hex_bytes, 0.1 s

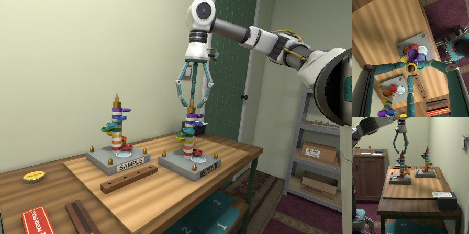R 62 66 636, -1 100 7, -9 7 -99, 37, tips 0 -23 200, 24 14 199, -20 12 200. Base. Camera 310, 1 18 98, 100 -7 0

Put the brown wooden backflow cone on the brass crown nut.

800800800800800800CD58008008007EE7F57FF800800800800800800
